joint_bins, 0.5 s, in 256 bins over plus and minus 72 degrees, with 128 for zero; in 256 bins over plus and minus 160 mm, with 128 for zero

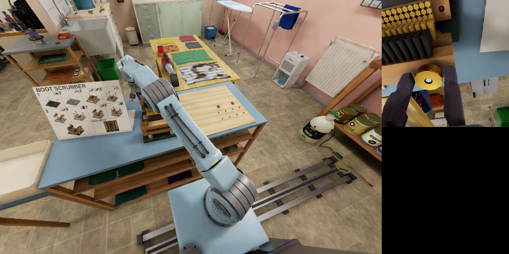R joints -24 60 -10 42 -19 94 -9, 710 243 148, 0 0 -100, 4 100 0, 39. Torso joints 485. Base. Head -19 52. Camera 11 160 666, 59 -20 -78, -32 -95 0

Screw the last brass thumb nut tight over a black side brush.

136 120 149 145 114 116 40 139 128 128 128 128 128 128
